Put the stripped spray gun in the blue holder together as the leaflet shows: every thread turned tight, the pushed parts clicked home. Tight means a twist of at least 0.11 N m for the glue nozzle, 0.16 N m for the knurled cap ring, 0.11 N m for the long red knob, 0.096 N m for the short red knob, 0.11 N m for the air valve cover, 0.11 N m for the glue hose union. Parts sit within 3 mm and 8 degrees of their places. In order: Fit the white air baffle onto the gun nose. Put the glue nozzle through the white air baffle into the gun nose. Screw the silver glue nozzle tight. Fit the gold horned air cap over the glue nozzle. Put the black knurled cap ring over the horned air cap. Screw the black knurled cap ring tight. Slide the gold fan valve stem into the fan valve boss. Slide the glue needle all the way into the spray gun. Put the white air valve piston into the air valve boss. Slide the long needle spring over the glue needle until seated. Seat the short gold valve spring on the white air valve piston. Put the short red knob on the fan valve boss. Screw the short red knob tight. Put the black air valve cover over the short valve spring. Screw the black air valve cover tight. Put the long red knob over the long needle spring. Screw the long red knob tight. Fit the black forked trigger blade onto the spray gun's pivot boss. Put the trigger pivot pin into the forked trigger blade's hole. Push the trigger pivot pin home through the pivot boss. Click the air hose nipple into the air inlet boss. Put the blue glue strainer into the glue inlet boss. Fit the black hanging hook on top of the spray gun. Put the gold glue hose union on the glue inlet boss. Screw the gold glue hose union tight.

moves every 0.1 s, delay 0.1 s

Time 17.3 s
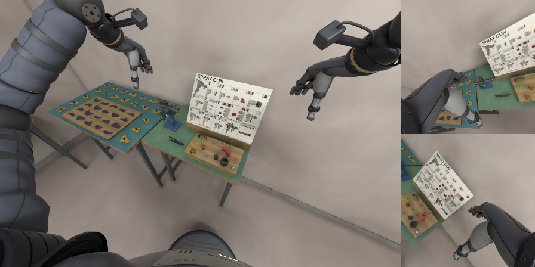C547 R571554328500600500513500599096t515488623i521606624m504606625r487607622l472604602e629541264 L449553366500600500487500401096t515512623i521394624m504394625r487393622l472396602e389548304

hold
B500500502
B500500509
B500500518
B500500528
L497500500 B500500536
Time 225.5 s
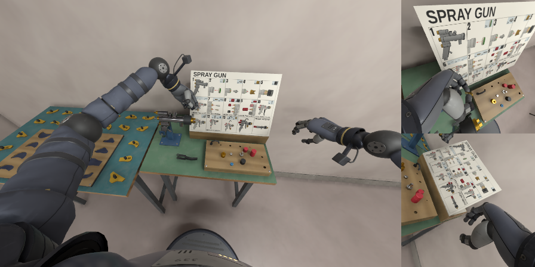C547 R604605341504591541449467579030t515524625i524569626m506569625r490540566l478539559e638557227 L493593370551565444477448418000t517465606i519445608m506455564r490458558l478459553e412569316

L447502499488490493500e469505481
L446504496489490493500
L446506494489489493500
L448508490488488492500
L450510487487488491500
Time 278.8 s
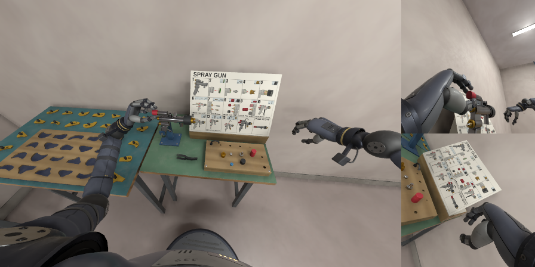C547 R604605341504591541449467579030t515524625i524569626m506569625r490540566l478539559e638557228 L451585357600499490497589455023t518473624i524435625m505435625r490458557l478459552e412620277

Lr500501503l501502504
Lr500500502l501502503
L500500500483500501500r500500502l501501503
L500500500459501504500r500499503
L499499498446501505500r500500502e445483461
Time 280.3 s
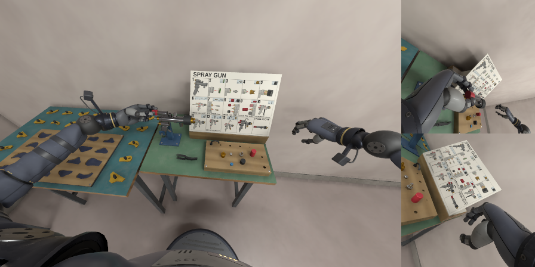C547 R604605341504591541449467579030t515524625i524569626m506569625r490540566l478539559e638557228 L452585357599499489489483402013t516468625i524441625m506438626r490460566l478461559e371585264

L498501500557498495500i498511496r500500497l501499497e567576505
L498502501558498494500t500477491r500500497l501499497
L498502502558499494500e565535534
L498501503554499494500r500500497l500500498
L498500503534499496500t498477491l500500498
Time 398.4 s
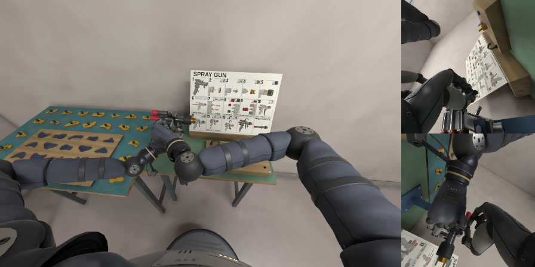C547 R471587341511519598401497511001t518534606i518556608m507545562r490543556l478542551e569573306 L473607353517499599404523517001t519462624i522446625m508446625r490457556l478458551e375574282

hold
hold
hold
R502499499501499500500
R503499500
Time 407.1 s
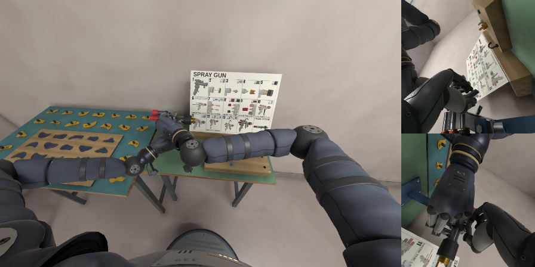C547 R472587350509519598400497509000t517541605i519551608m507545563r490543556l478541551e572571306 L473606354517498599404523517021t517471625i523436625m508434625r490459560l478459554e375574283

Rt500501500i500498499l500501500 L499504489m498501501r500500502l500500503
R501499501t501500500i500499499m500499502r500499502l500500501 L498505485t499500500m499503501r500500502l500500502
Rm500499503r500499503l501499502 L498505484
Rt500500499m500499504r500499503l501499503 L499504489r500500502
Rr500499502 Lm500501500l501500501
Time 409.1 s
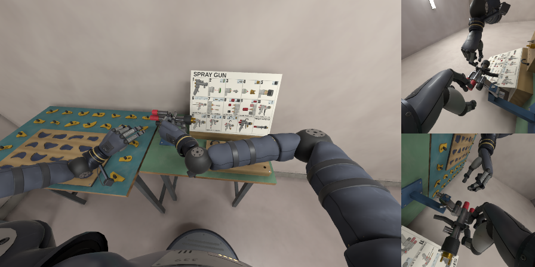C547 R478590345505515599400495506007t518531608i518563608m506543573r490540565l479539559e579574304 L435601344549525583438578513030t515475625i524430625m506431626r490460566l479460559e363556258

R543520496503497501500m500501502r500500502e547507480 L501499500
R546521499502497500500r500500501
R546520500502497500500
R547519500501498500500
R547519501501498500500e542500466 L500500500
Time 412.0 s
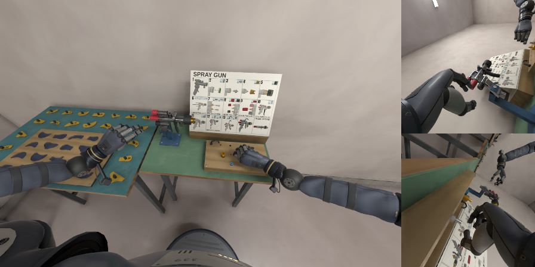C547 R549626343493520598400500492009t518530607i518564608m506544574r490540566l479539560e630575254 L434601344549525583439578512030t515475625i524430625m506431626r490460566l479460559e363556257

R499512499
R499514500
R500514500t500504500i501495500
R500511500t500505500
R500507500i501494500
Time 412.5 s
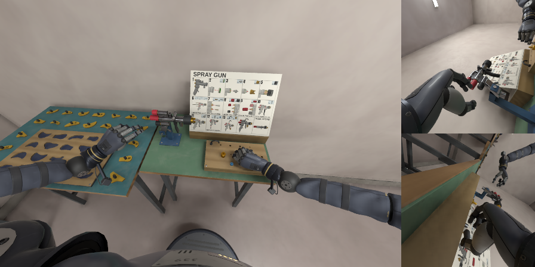C547 R549632342493521598400500492007t518531607i518563608m506544574r490540566l479539560e629578255 L434601344549525583439578512030t515475625i524430625m506431626r490460566l479460559e363556257

Ri501494500
Ri500495500
Rt500497499i500499499
Rt500500498i500498498m500500499r500500499l500500499
Rt501504497i501496497m500500497r500500497l500500497
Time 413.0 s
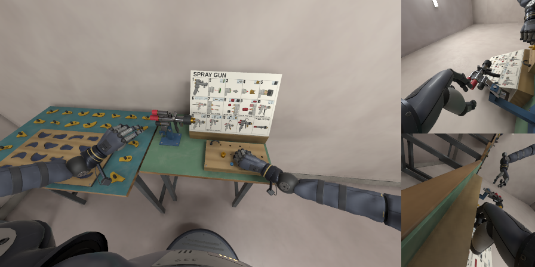C547 R549634342493521598400500492001t518534607i519556609m506544574r490540566l479539560e628579255 L434601344549525583439578512030t515475625i524430625m506431626r490460566l479460559e363556257

Rt501506497i501495497l501500497
Rt500505498m500500497r500500497
Rt500506498i501494497m500500497r500500497l501501497
Ri501494498m500500497
Rm500500497r500500497l500500498
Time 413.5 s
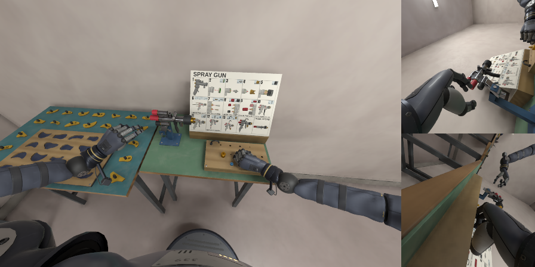C547 R549634342493521598400500492000t518535605i519555607m507544570r490540562l479539556e628579255 L434601344549525583439578512030t515475625i524430625m506431626r490460566l479460559e363556257

R500498500m500500497r500500497l500500498
R500491500
R500483500501500498500m500500497r500501498l500501498
R500482499508501492500e503495497
R498485498515502486500i501494496m500500497l500501498e501499499
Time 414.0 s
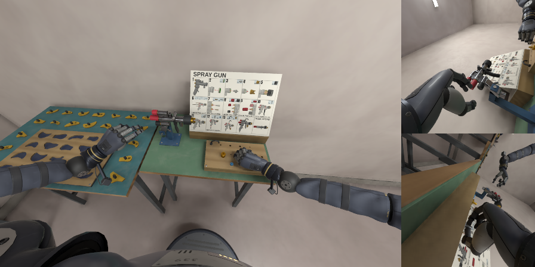C547 R549629342493519598400503493000t518535606i519555608m507544565r490540558l479540552e630577254 L434601344549525583439578513030t515475625i524430625m506431626r490460566l479460559e363556257

R496487498519502482500m500501498r499501499e499501502
R495487498520501481500
R493487498520501481500
R492488498519500481500r500501499l500501500
R490488497519500481500
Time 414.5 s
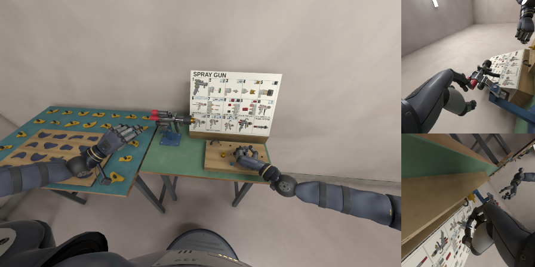C547 R547621342497488599406534501000t518535606i520555608m507545563r490541557l478541551e629578255 L434601344549525583439578513030t515475625i524430625m506431626r490460566l479460559e363556257

R489488497520499481500
R487489497519498481500
R486489497519498481500
R484489496519498481500e494502512
R483490496518498480500
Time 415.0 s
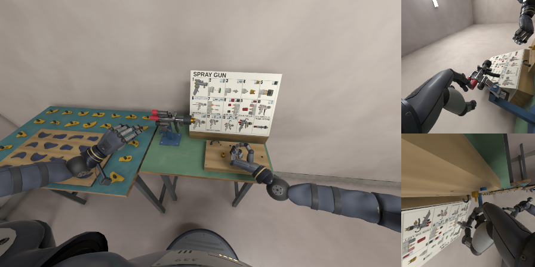C547 R540613340485457589423562517000t518535606i520555608m507545563r490542556l478542551e626580259 L434601344549525583439578512030t515475625i524430625m506431626r490460566l479460559e363556257

R480490497517497480500
R478492497517496480500
R476493497517496479500
R475493498516497478500
R472494498516497478500
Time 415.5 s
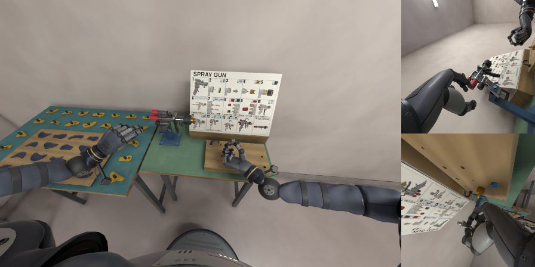C547 R527608337460441570449578537000t518535606i520555608m507545563r490542556l478542551e622581266 L434600344549525583439578512030t515475625i524430625m506431626r490460566l479461559e363556257

R470496498515496478500e485497523
R468498500515497478500e482495527
R466499501515498478500e479496528
R464502502514498477500e475495530
R462505503513499477500e470495532
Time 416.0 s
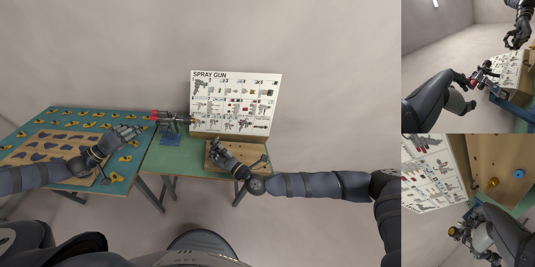C547 R509607336432446550480579558000t518535606i520555608m507545563r490542556l478542551e613580279 L434601344549525583439578512030t515475625i524430625m506431626r490460566l479460559e363556257

R460508504513500477500e464495533
R458511506514501476500
R457513509514502476500t501505498r500501500
R457517512513503477500
R457520515514505478500
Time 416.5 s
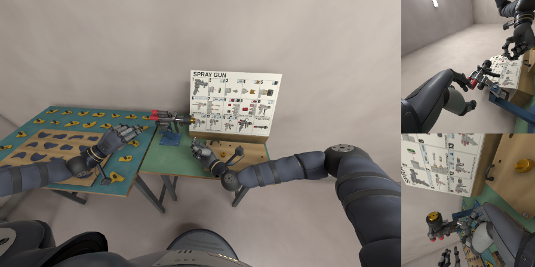C547 R487613339413470539513563577000t518535606i520555608m507545563r490542556l478542551e593578296 L434601344549525583439578512030t515475625i524430625m506431626r490460566l479460559e363556257

R457523516515506479500e448520510
R460523518515506481500e454533498
R465524519515507483500e454529495
R471521519516507485500e455523493
R475517518515507487500e461525488
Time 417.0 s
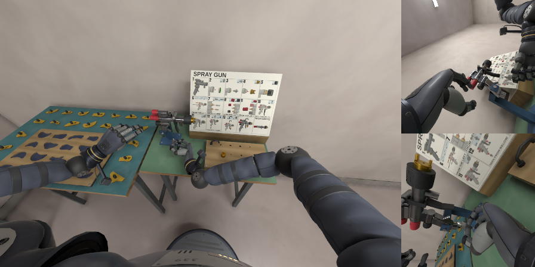C547 R464626349410492543540529587000t518535606i520555608m507545563r490543556l478542551e565589301 L434600344549525583439578512030t515475625i524430625m506431626r490460566l479460559e363556257

R481511516514507489500e468524486
R486506514513506492500e474519487
R491501510508503496500e484512491
R494499506e493507494
R497499504e498505496
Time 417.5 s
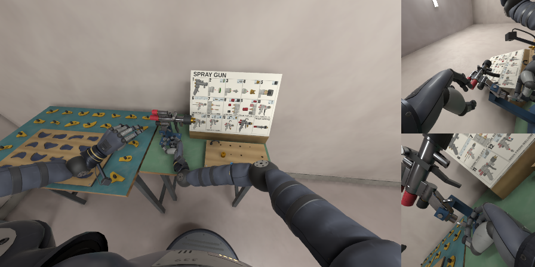C547 R454631358414496551551500586000t518535606i520555608m507545563r490543556l478542551e549599295 L435601344549525583439578512030t515475625i524430625m506431626r490460566l479460559e363556257

Re501505497
R501500500
Rt502505499
hold
hold
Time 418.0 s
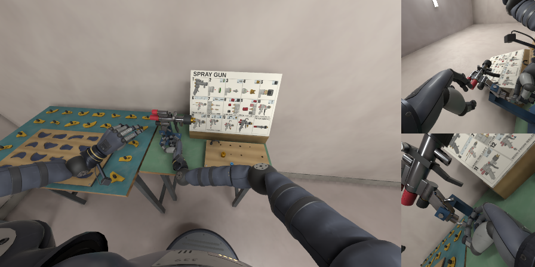C547 R453631358414496551551500586000t518535606i520555608m507545563r490543556l478542551e549601294 L434600344549525583439578512030t515475625i524430625m506431626r490460566l479460559e363556257

R503500500
R506500501e507504497
R505498501e507506495
R502496500e505505496
R500496499e503504497
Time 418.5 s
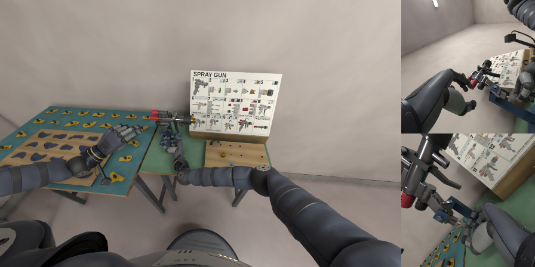C547 R455631359414497551551500586000t519535606i520554608m507545563r490543556l478542551e551603293 L434601344549525583439578513030t515475625i524430625m506431626r490460566l479460559e363556257

R499497499e503505496
R500496500e502505497
R500495500e502504497
Re502504496
hold
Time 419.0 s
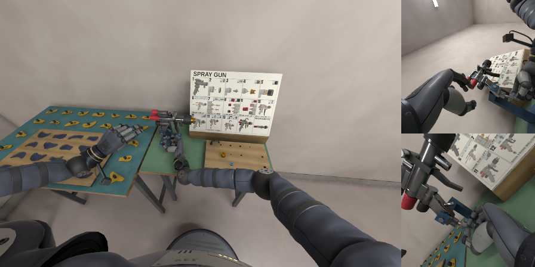C547 R455629359414497551551500586000t518535606i520555608m507545563r490543556l478542551e552605290 L434601344549526583439578512030t515475625i524430625m506431626r490460566l479460559e363556257

R500497499
hold
hold
R500501499e499505495
R499504499e498508492
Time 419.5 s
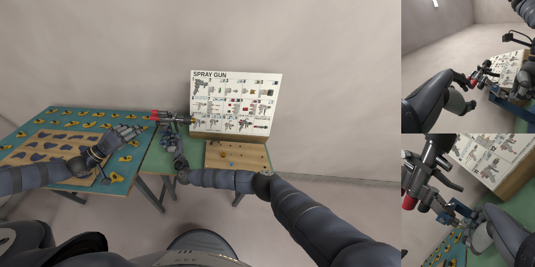C547 R455629358414496551551500586000t517535607i520554607m507545563r490543556l478542551e553606290 L434601344549525583439578512030t515475625i524430625m506431626r490460566l479460559e363556257

R500504499e498507494
R501503500e500506495
hold
hold
hold
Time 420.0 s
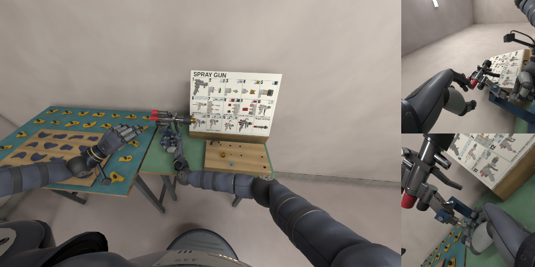C547 R455630359414496551551500586000t519535607i520554607m507545563r490543556l478542551e552609287 L434601344549525583439578512030t515475625i524430625m506431626r490460566l479460559e363556257

hold
R500499500
R500498500
R500497500
R500496500
R500496500
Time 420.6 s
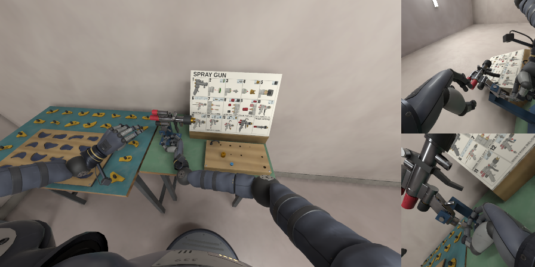C547 R455629359414496551551500586000t518535607i520554607m507545563r490543556l478542551e552609287 L434601344549525583439578512030t515475625i524430625m506431626r490460566l479460559e363556257

R500496500
hold
hold
hold
R499500500t502509495i501492495
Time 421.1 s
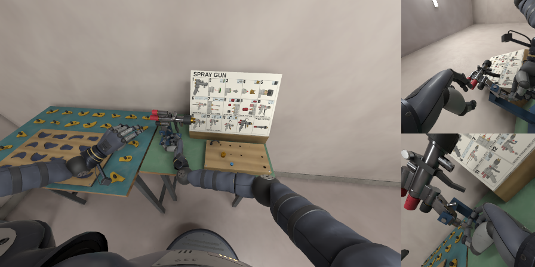C547 R455628359414496551551500586000t518535607i520554607m507545563r490543556l478542551e552609287 L434601344549525583439578513030t515475625i524430625m506431626r490460566l479460559e363556257

R499499500t502511494i501491494
R498499500t502512494i501490494
R498499500t502511495i501490495
R498498500
R498497500
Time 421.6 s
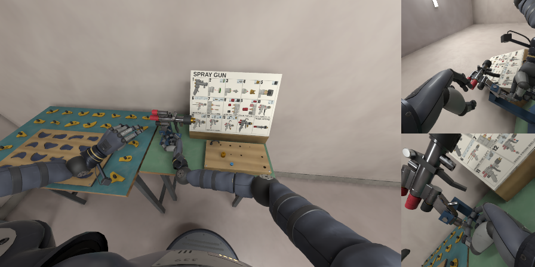C547 R454628359414496551551500586000t518536606i521554608m507545563r490543556l478542551e552609287 L434601344549525583439578512030t515475625i524430625m506431626r490460566l479461559e363556257

R499495499
R499494499i500489493
R500493500
R500492500
R500490500
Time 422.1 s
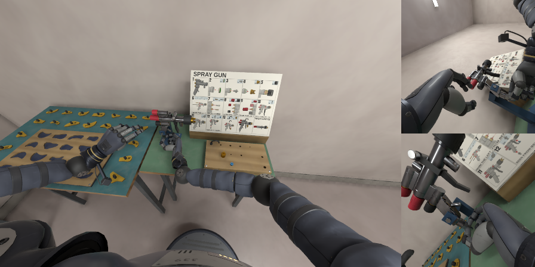C547 R453626358414497551551500586000t517536606i519554608m507545563r490543556l478542551e552608288 L435601344549525583439578512030t515475625i524430625m506431626r490460566l479460559e363556257

R500489500
Rt502510495
L501498498500500500500
hold
hold
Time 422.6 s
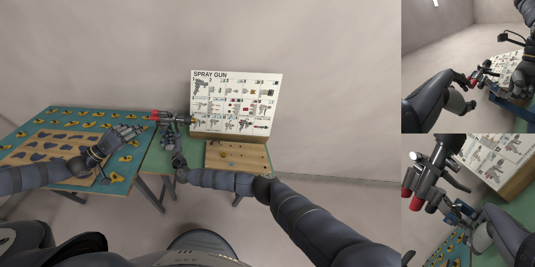C547 R454626358414496551551501586000t516535606i519554608m507545563r490543556l478542551e553608287 L435601344549526583439578512030t515475625i524430625m506431626r490460566l479461559e363556257

hold
R500495500t502506497i501494497
R500499500t500501500i500499500
Rt500499500i500501500
R500499500t500497500i500503499
Rt500496500i500504499
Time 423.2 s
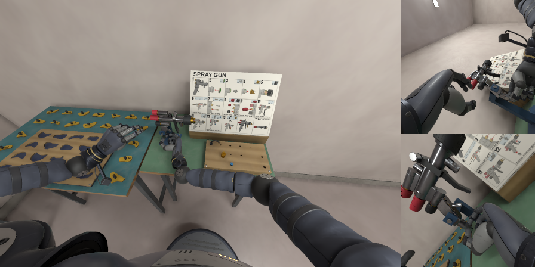C547 R453626359414496551551500586001t515534607i519555608m507545563r490543556l478542551e552608288 L434601344549526583439578512030t515475625i524430625m506431626r490460566l479460559e363556257

R503500499t500500499i500500499
R512501492498501502500t501493500i499509500m500499503r500499502l500499502
R521502487494502505500t501491501i498511499m500500506r500497504l500499503
R526500486489504512500t502493501i499509500m500500506r500498506l501498505
R527496487486505517500t501500500i499503500m500500506r500499503l500499503
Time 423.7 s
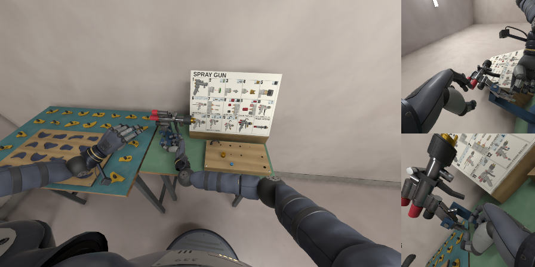C547 R459625355416494553553508584016t516525607i517567607m507544567r490541559l478541553e557610287 L434601344549526583439578512030t515475625i524430625m506431626r490460566l479460559e363556257

R527493487484505520500i500499500m500499505r500500502l501498504
R528490487483506521500m500499504r500500502
R530488488484506521500i500499500l501499503
R530488488485505521500r500500502
R531488489485505522500r500500502
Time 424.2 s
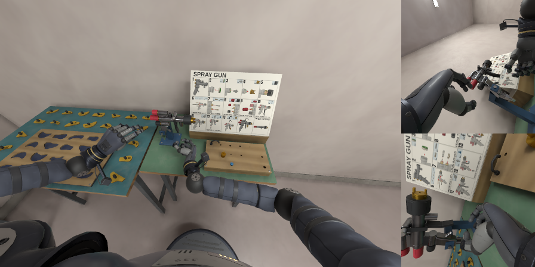C547 R477619348428481567548556567014t517527606i517567608m507543574r490540564l479539559e573616277 L434601344549525583439578512030t515475625i524430625m506431626r490460566l479460559e363556257

R531488489485505522500r500500502l500500501
R530489489485505522500m500500501
R530490489485505522500
R530491490486505522500
R529492490487505523500
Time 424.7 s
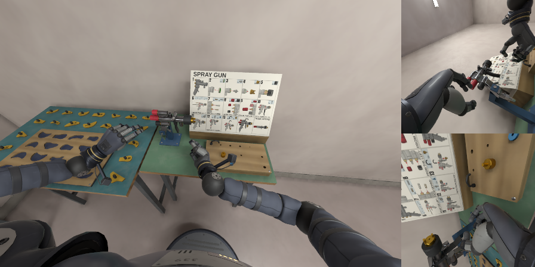C547 R493614343443475579525586545014t517527606i517567608m507543574r490540566l479539560e583618269 L434601344549525583439578512030t515475625i524430625m506431626r490460566l479461559e363556257

R528494490486505523500
R528495491486506522500
R527496491487506522500
R525498491487506522500
R524500492486506522500
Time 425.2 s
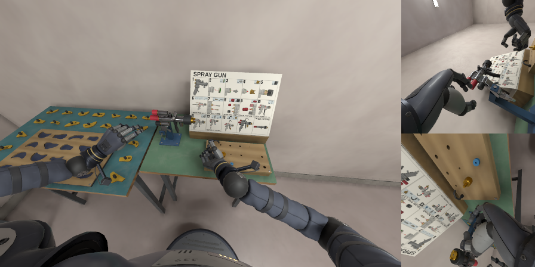C547 R509611338463477590488597520014t517527606i517567608m507543574r490540566l479539560e594618259 L434601344549526583439578512030t515475625i524430625m506431626r490460566l479460559e363556257

R523501493486507522500
R522502493486507522500
R521503493486507522500
R519504493486507522500
R518505494486507522500
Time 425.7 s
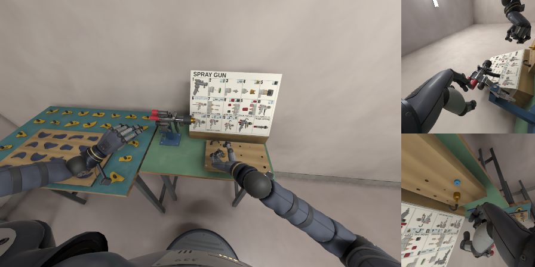C547 R522613334483491598449586499014t517527606i517567608m507543574r490540566l479539560e602617248 L434600344549526583439578512030t515475625i524430625m506431626r490460566l479460559e363556257

R516505495486507522500
R515506495486507521500e508498482
R514507496486507521500e507498482
R512508496485507522500e507497485
R510509497485507521500e506497487
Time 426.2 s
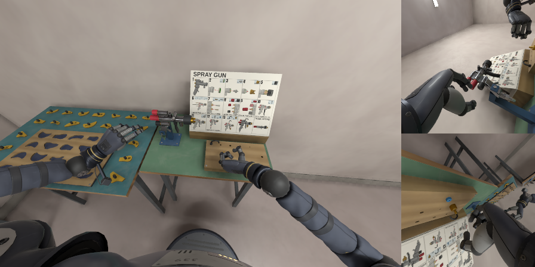C547 R531618331496517598416552488014t517527606i517567608m507543574r490540566l479539560e609614237 L434600344549526583439578512030t515475625i524430625m506431626r490460566l479460559e363556257

R509509498485507521500e505497489
R508509499485507521500e504498490
R506510499485506521500e503498492
R504509500485506520500e501499494
R503509500485506518500e500500495
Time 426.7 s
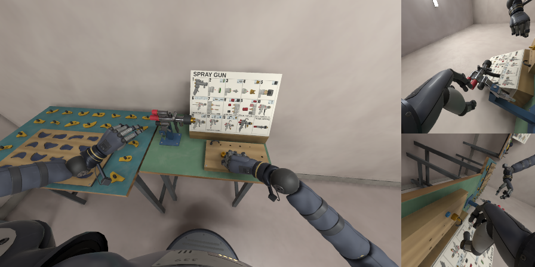C547 R535623330496541591402515489014t517527606i517567608m507543574r490540566l479539560e610613233 L434600344549526583439578512030t515475625i524430625m506431626r490460566l479460559e363556257

R501509500491503512500e500501496
R501508500497501504500e500501497
R500505500
hold
hold
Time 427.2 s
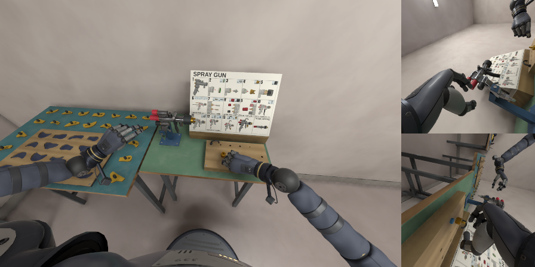C547 R535627330494550586400500493014t517527606i517567608m507543574r490540566l479539560e610613231 L434600344549526583439578512030t515475625i524430625m506431626r490460566l479460559e363556257

hold
R500506499
R499512499
R499515499
R500514500
R500515500
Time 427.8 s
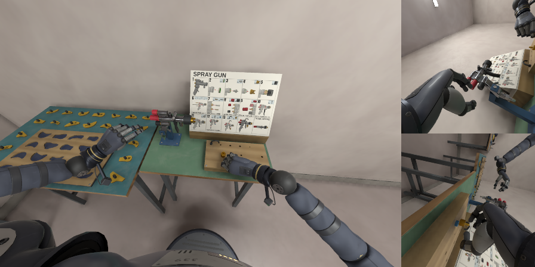C547 R535632330494550586400500493014t517527606i517567608m507543574r490540566l479539560e610614230 L434600344549526583439578512030t515475625i524430625m506431626r490460566l479461559e363556257

R500516500t501504500i501496500
R500512500t501505500i501495500
R500507500
Ri500495500
Rt501502500i500495500
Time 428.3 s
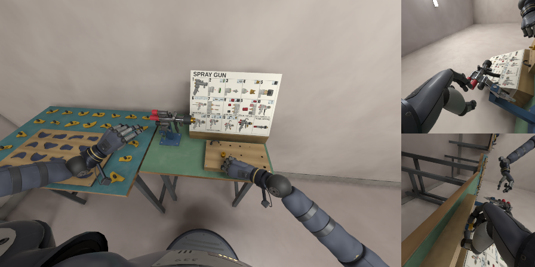C547 R535638330494550587400500493008t517530606i518563608m507543574r490540566l479539560e609614229 L434600344549526583439578512030t515475625i524430625m506431626r490460566l479460559e363556257

R501503500t501502500
Rt501498500i501495500
Ri501495500
Ri501495500
Ri500494499
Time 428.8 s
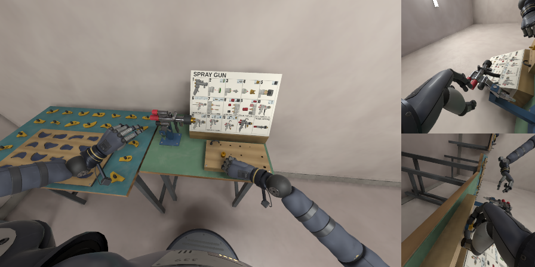C547 R535638330493550587400500493007t517529606i518558609m507543574r490540566l479539560e610614229 L435600344549525583439578512030t515475625i524430625m506431626r490460566l479460559e363556258

R502504500i501494499
Ri501494499
Rt500502499i500498498
Rt500505498i501496497m500500498r500500498l500501498
R501502500t500507498i501494496m500500497r500500497l501500497
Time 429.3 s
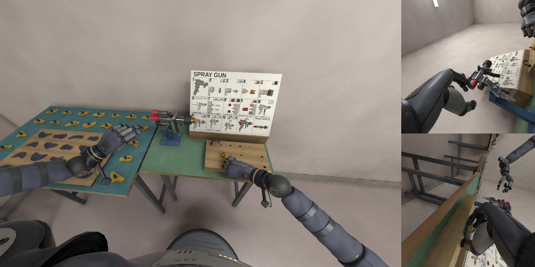C547 R535638330494549587400500493006t517529606i518556609m507543574r490540566l479539560e610614229 L435600344549525583439578512030t515475625i524430625m506431626r490460566l479461559e363556258

R500499500m500500497l501501497
R500498500i502492496m500500497r500500497l501501497
R500497500m500500497r500500497
R500497500t501501499i501495498m500500497l500500498
R500497500t501500499i500496498m500500497r500501497l500500498
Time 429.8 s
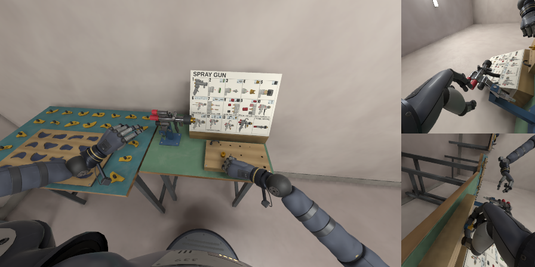C547 R534637330494550586400500493002t517533607i520555608m507544569r490540561l479540555e609614229 L434600344549526583439578512030t515475625i524430625m506431626r490460566l479461559e363556257

Rm500500497
Rl500501499
Rr499501500
hold
hold
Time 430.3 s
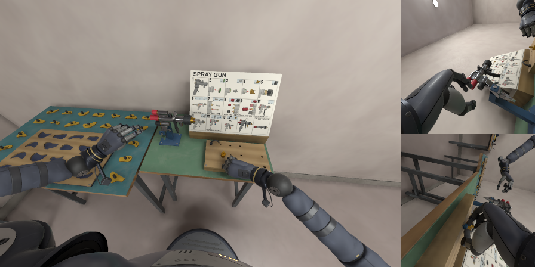C547 R535636330494550586400500493003t518532607i519555608m507544566r490541559l479541553e609614229 L434600344549526583439578512030t515475625i524430625m506431626r490460566l479460559e363556257

R500501500
R500502500t500501499i500498499m500500501
Ri500499500m500500501
Rt500499500i500501500m500500499
Rt500497500i500502499m500500499
